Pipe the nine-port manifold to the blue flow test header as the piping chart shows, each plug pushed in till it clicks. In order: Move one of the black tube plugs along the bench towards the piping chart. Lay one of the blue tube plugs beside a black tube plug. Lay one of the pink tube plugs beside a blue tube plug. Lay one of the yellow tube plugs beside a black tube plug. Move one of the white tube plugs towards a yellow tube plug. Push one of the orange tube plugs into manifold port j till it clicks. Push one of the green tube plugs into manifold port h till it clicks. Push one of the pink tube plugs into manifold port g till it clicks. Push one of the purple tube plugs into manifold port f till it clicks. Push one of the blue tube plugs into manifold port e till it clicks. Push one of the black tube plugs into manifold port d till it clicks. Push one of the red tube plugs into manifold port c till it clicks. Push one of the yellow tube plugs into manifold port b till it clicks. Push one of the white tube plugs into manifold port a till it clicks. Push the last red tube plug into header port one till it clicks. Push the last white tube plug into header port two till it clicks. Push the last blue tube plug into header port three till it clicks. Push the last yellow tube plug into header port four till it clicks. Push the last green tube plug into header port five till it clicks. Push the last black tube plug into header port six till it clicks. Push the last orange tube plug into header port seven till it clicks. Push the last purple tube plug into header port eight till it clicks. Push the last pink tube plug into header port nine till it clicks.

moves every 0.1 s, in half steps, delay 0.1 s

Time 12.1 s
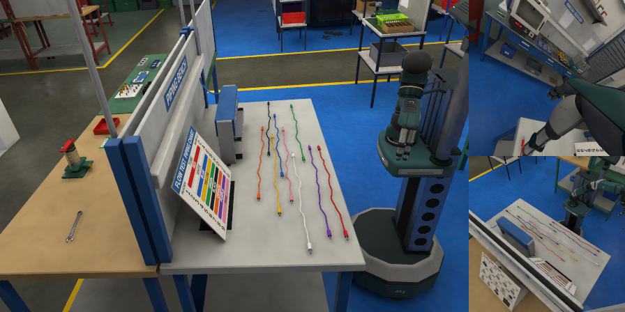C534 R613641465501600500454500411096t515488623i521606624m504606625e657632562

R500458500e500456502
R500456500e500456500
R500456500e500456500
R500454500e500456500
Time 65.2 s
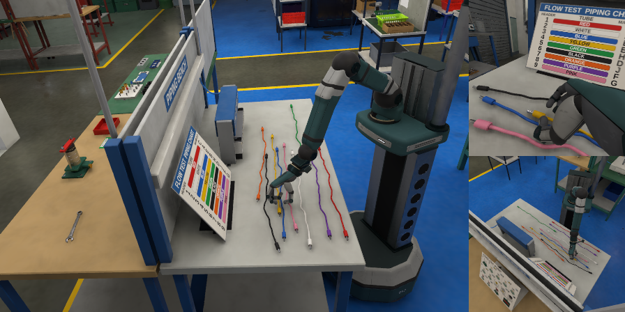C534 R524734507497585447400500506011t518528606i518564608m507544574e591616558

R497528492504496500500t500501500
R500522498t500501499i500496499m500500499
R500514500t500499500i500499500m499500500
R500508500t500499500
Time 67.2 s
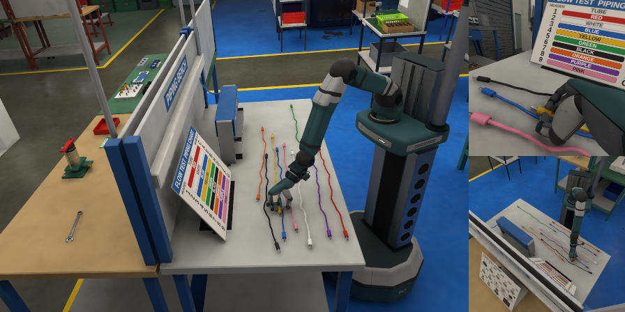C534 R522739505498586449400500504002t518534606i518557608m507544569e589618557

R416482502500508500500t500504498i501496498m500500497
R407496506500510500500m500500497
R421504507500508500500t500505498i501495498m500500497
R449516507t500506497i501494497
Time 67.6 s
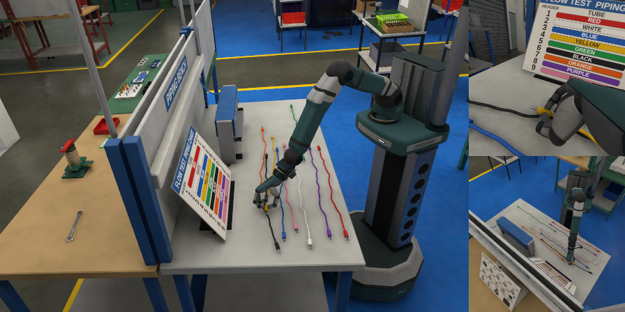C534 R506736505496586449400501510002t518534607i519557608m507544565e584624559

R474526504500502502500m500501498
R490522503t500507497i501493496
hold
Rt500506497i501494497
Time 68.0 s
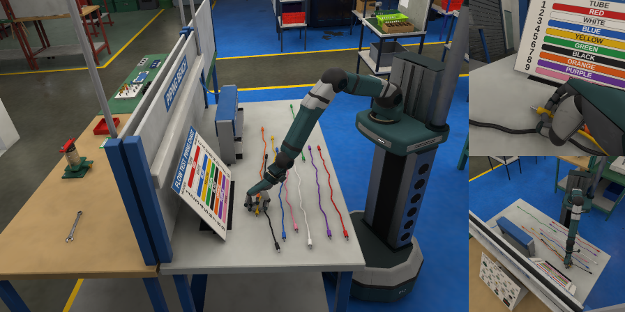C534 R501740506495586449401500511002t518534607i518557608m507545563e582628559

Rt500503498i501496498
R500502502t500503499i501497499
R500504500t500501500i500499500
R500506500t500499500i500501500
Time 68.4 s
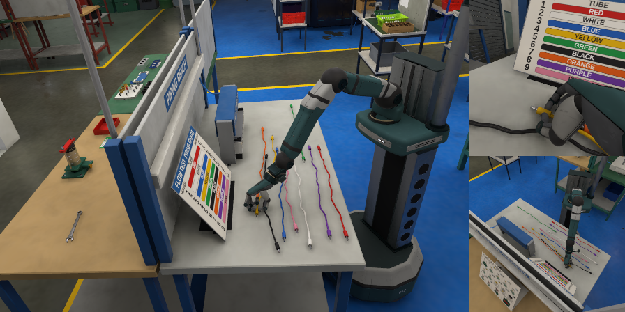C534 R501740506494586449401500511003t518533607i519557608m507545563e582628559

R500508500t500497500i499503500
R500510500t500494500i499505499
Ri499507499m500499505
Rt499496500i500505499m500498507
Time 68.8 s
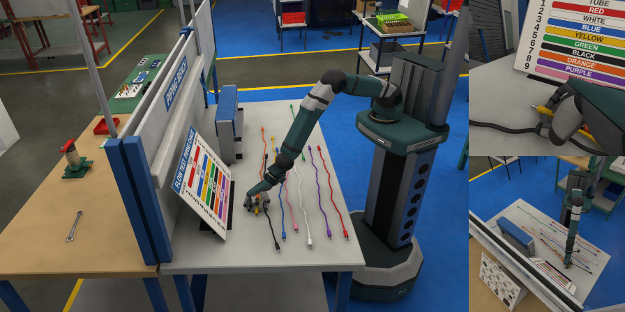C534 R501741506494586449401500511008t519530606i518561608m507545563e581629559

Rt498498501i500502500m500499508
Rm500500506
Rt498503501i500496500m500501505
Rt499504500i500495500
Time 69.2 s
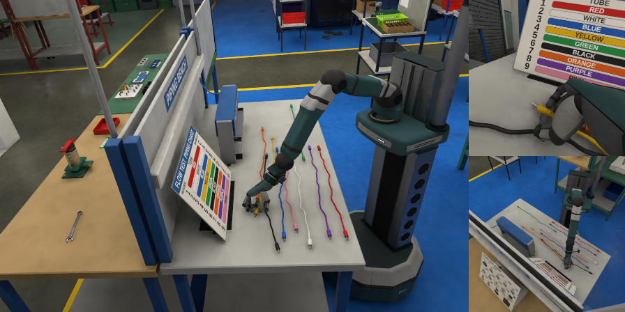C534 R501741506495586449401500511010t518529606i518564608m507543572e581629559

Rt499504500i500495500
Rt499504500i500495500
Ri501495500
Rt499502500i500499500
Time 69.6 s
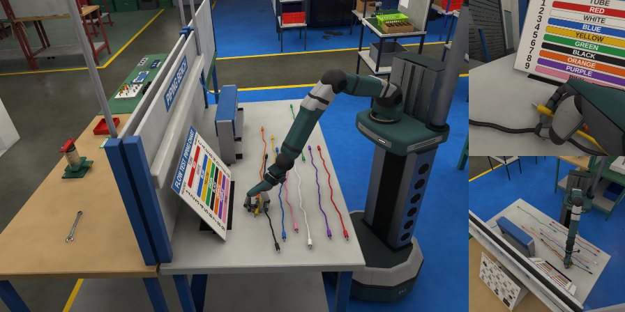C534 R501741506495586449401500511005t519532607i518559608m507544574e581629559

Rt499502498i500497498m500500499
Rt499506497i501494497m500500497
Rt500508496i502492496
Rm500500497
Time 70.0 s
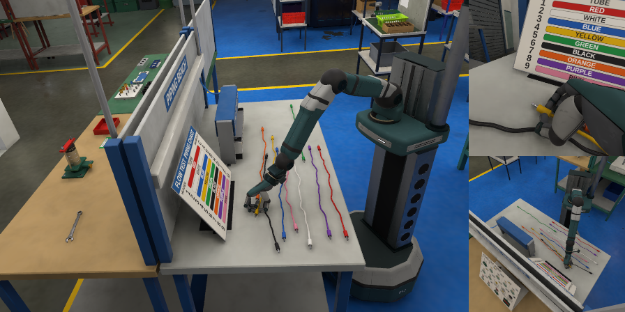C534 R501741506495586449401500511003t519533606i518557608m507544572e581629559

R500502500m500500497
Rm500500497
Rm500500497
hold
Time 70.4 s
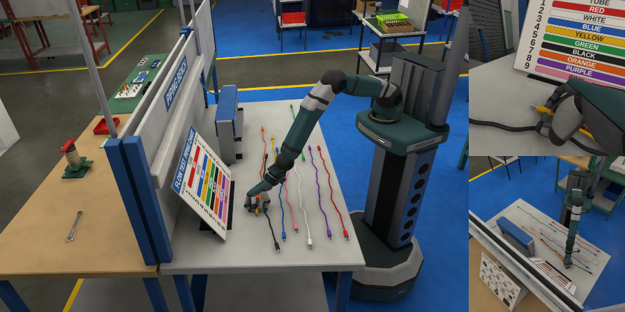C534 R501741506495586449401500511002t519534605i519557608m507544568e581629559

Rm500500497
R500498500t500509497i501490495m500500497
R504482494t500515493i502485491
R511468483500496500500t501519489i503481487m500501498
R517470449498492500500t503520489i504481487m500501498
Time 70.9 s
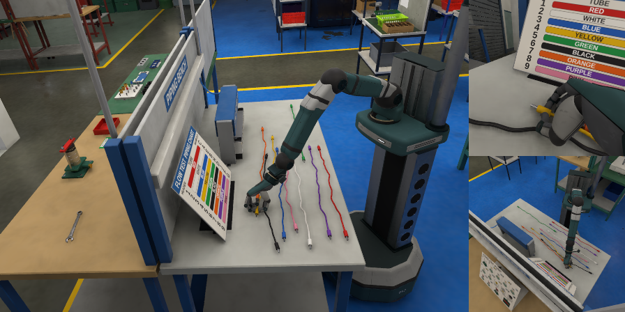C534 R501739505495586449401500511001t517534606i519557608m507544565e583627559

R521484417498488500500t503520488
R527496402498486500500
R531498398498484502500
R535498398496486502500
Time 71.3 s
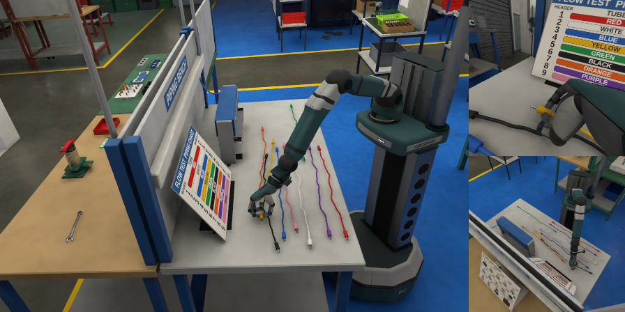C534 R506736489499585448400500502002t517534606i518557608m507545563e586629551

R537500396494486500500
R537500394494488500500
R537500396494488500500
R537500398494488500500
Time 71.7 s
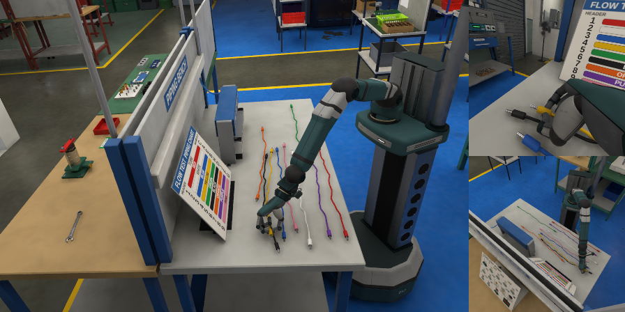C534 R514736467504584445400500492001t517535606i518557608m507545563e590635542

R535500400494488500500
R532504410494490500500
R527506428496492500500
R519516455
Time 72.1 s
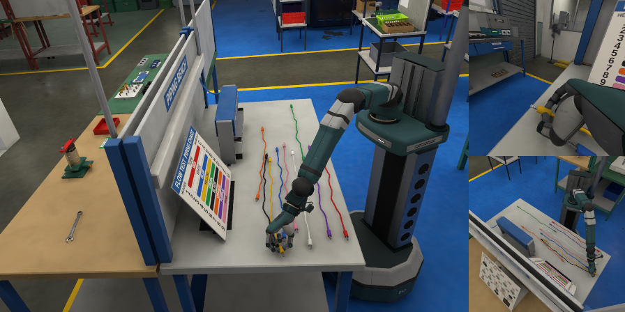C534 R521736447509582443401500485001t517535606i518557608m507545563e593643535

R512524477498498500500
R505520492
hold
hold
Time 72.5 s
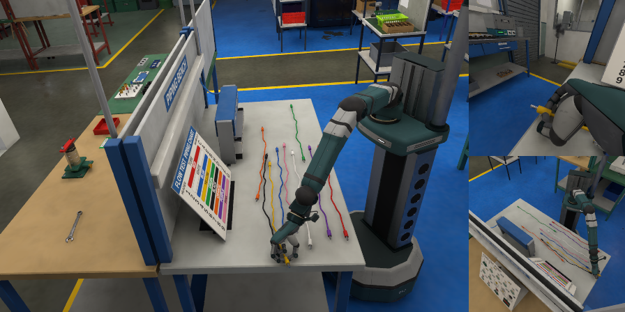C534 R523740443510581442401500483001t517535606i518557608m507545563e593647533

hold
Rt501510495i502489494
Rt499500500i500499500
Rt500498500i500502500
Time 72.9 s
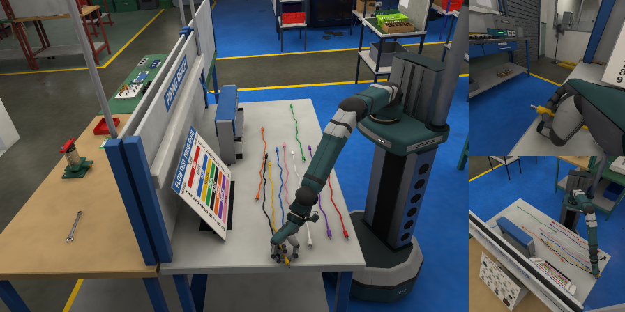C534 R523740443510581442401500483002t517534606i518557609m507545563e593647533

Rt500496500i499504499
Rt500490500i499511499m500499503
Rt500490501i499512499m500499506
Rt500495500i499507500m500500506
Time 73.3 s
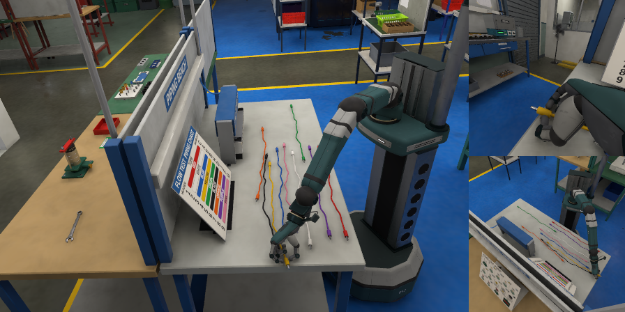C534 R523740443510581442401500483016t516525607i517568608m507544566e593647533

Rt501500500i500501500m500500506
R500488500m500500505
R500468500
R500442502m499500502
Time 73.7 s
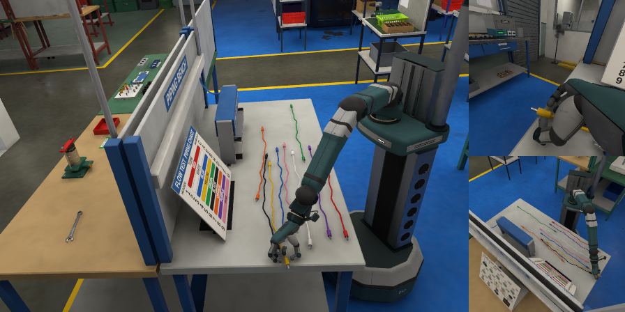C534 R523737443510581442401500483016t517525607i517569608m507544573e594645534

R500418502
R513414515m500500501
R538430537502498500500
R556456556
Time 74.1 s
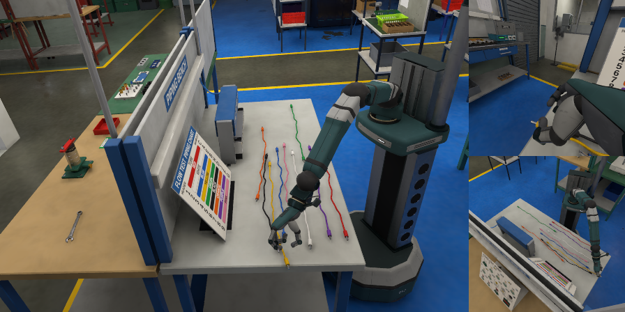C534 R526721446510581442401500483016t517525607i517569608m506544574e597630538

R570480567504496500500
R574502571
R574518571504496500500
R560536558
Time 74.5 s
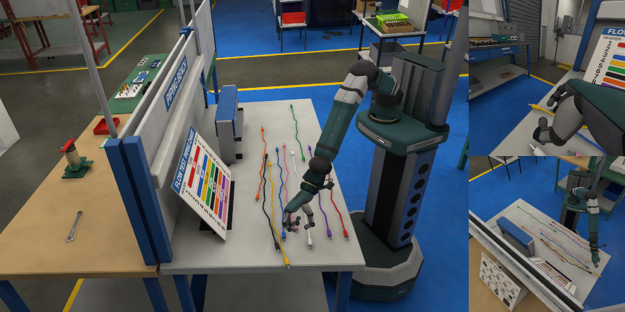C534 R540720461510582444402499481016t517525607i517569608m506544574e603615544

R540554537
R521562517502498498500
R510554507
R504532502
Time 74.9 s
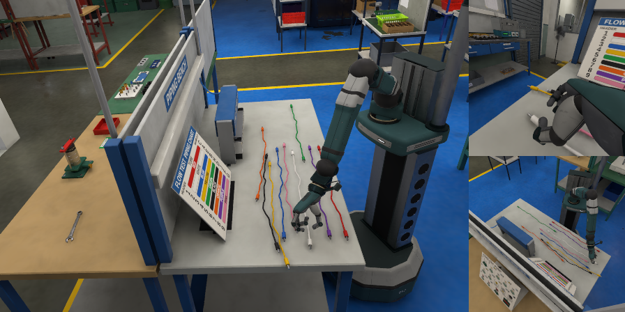C534 R546731466511583445402500480016t517525607i517569608m506544574e602618542

R500514500
hold
hold
hold
R503510490496502498500t500502499i500498499
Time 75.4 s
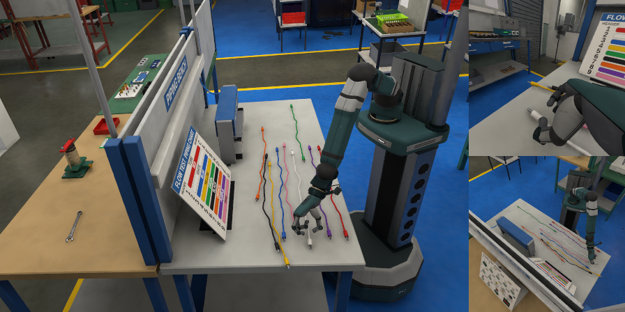C534 R546733466511583445402500480016t517525607i517569608m506544574e602619542

R503520478492502497500t500507498i501493498m500500498
R503528478492502497500t500503499i500497499m500499500
R503530486494502500500t500508498i501493498m500500498
R500526494t500499500i500499500m500500501
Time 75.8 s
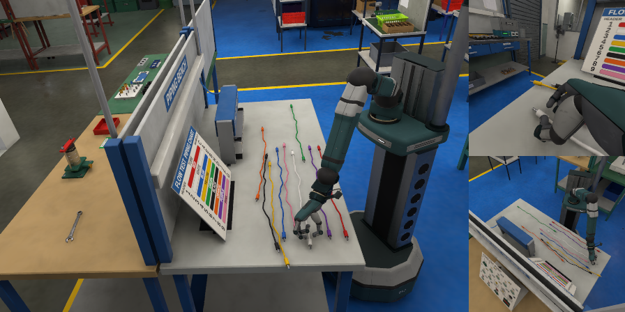C534 R546737463511580442402500482009t517530605i518564607m506543573e601624538

R500520498t500503499i501495499m500500498
R500512500t500497502i499503502m500500502
R500508502
R500504502
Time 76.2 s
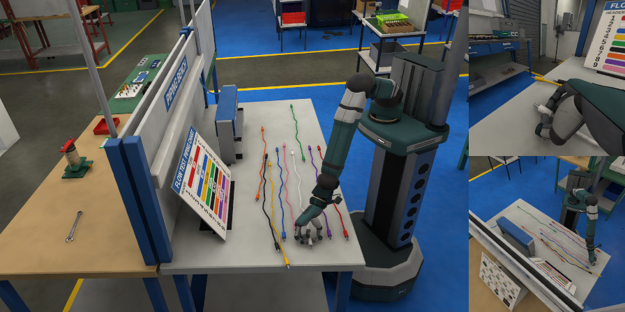C534 R547741462511580441402500482007t517531606i518562607m507543573e600627537

hold
Rt500498500i500502500
hold
Rt500504501i501496501
Ri500496501
R500502500i500496500
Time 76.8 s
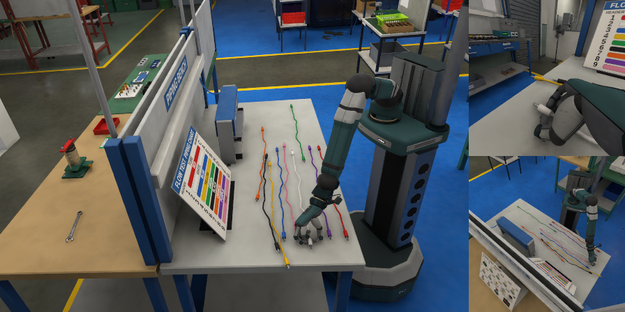C534 R546741462511580441402500482007t518531607i518563608m507544574e600627537

Rt499503500i500495500
R500502500t499497499i500497500
Rt499500499i500497499m500500499
Rt500504497i501495497m500500497
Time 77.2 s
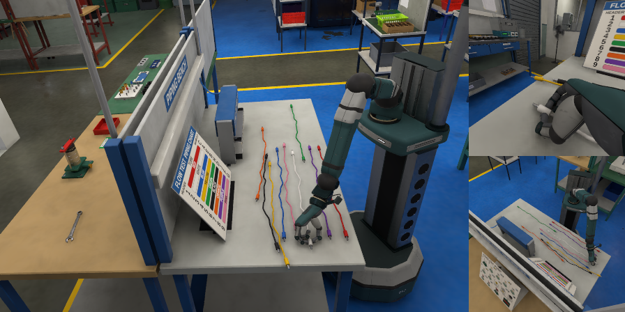C534 R546741462511580441402500482005t518532607i518559608m507544574e600627537

Rt500508497i501493497
Rt500506498i501495498m500500497
Rt500503499i500497499m500500497
R500500500t501504498i501496498m500500497
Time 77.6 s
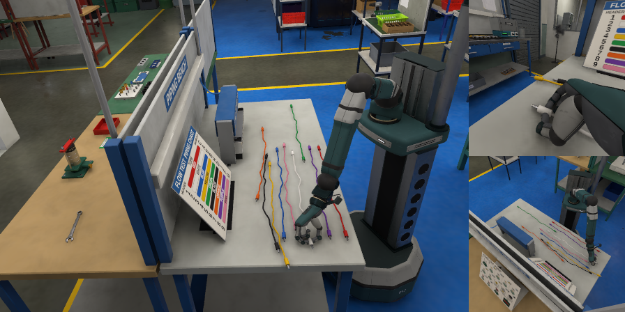C534 R546741462511580441402500482002t518533606i518558607m507544571e600627537

Rt501505498i501495498m500500497
Rm500500497
Rt500503499i500497499m500500497
Rm500500497
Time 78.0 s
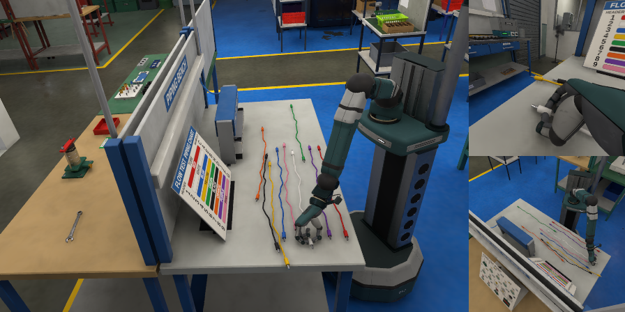C534 R546741462511580441402500482002t518534606i519558608m507544567e600627537

R500498498i501496498m500501498
R498482494t500507497i501493496
R497466482500498500500t501509496i502491495
R495470452502494500500m500500499
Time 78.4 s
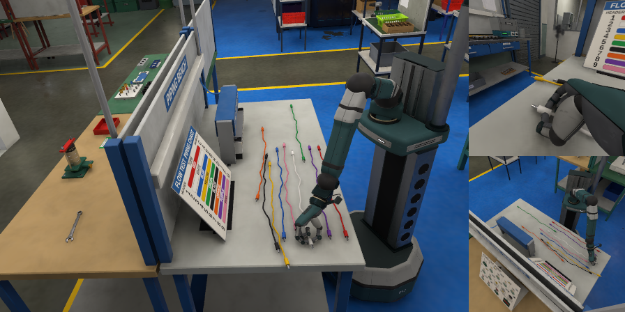C534 R546739461511580441402500482002t517534606i518558608m507545565e601625538

R493486421502492500500i502491495
R492502413502490500500m500500499
R495508427502492500500t502511495i502489494
R497516456t502513494i502487493
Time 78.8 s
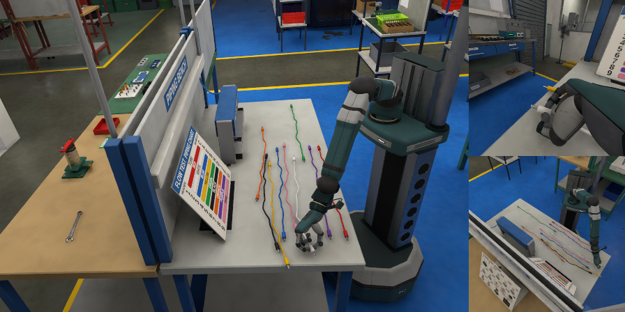C534 R545736446514581443403500476002t517534606i519558608m507545564e602632533

R497524480500498502500t502515492i502485491m500500499
R498520494t502514493i501486492
Rt502510495i501490494m500501498
Rt502509496i501491495m500501499
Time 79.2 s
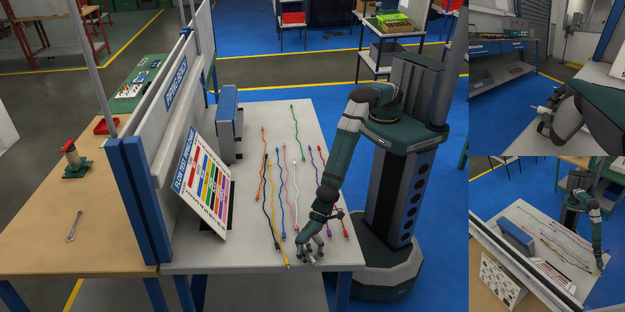C534 R545740442515581444403500474001t517535606i519557608m507545563e601637531

hold
hold
R500500500500500500500t502507497i502493496
Rt501503499i501497499
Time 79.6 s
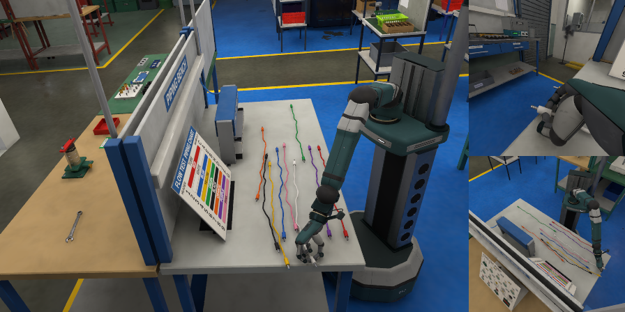C534 R545740442515581443403500474002t517535606i518557608m507546562e601637531

Rt500499500i500501500
Rt500497500i499503500
Rt500495500i499504499
Rt499491500i498510499m500499505
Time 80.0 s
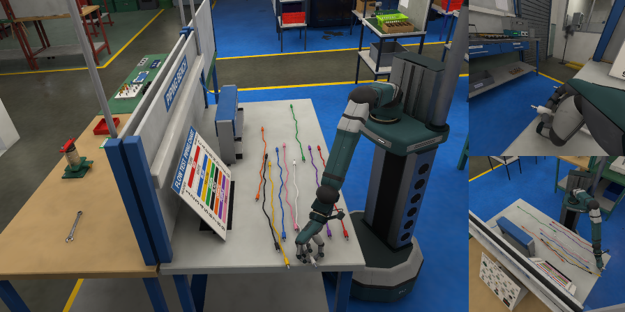C534 R545740442515581443403500474006t517532606i518560608m507546562e601637531

Rt500493501i499509499m500498507
Rt500497500i499505500m500500507
R500498502i500501500m500500506
R500480502m500500505
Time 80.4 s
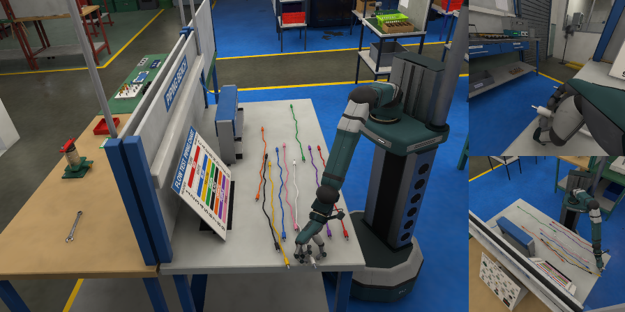C534 R545740442515581443403500474017t517525607i517569608m507544569e601636531

R500456500
R498426502m499499502
R494406506
R472418526504502502500m500500501
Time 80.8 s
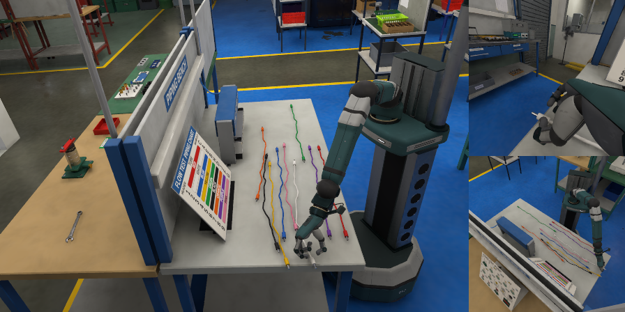C534 R544729442515581443403500474016t517525606i517569608m506544574e603627534

R447442551506504506500
R429470568507504509500
R425488575509506509500
R427500581511506509500
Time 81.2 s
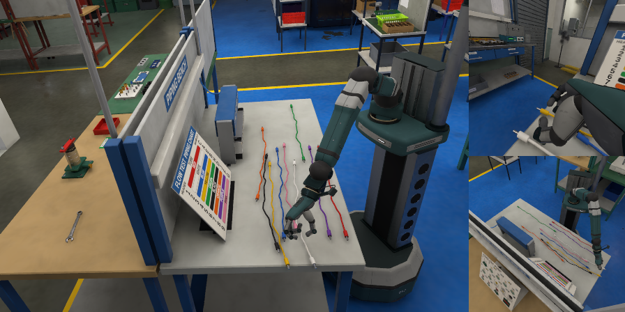C534 R533718453509584447403496477016t517525606i517569608m506544574e600621542

R428500585511506509500
R430498590511506509500
R432498590511506509500
R436500594512506507500
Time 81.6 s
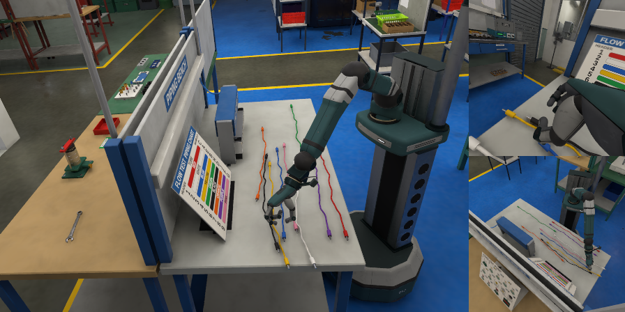C534 R518718471502588453402492481016t517525606i517569608m506544574e595619549

R444500597512506507500
R459498604514504507500
R475498607514502507500
R489498611514502507500
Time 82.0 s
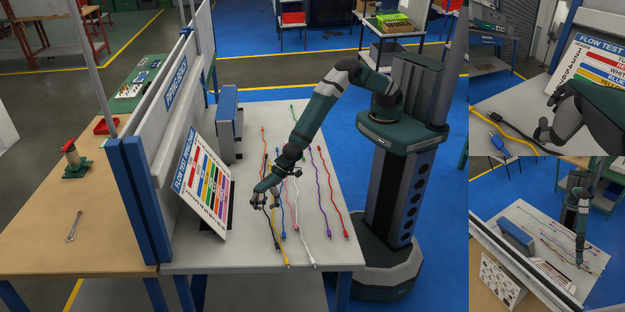C534 R508719492496592461402488483016t517525606i517569608m506544574e592615558

R497500612514502507500
R501500612516502507500
R503500612516502505500
R503500612516504503500
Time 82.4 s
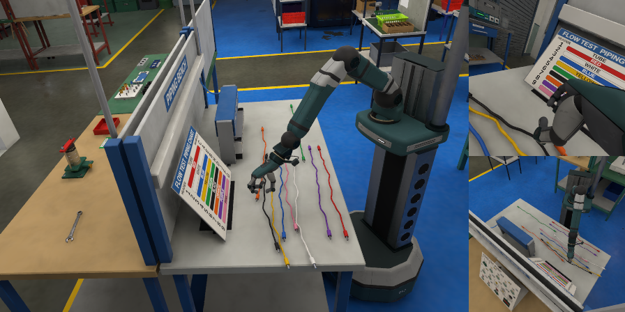C534 R507719515490595471403485483016t517525606i517569608m506544574e593608567

R503498612514504503500
R503498612514504505500
R503500612514506503500
R503502612514506501500
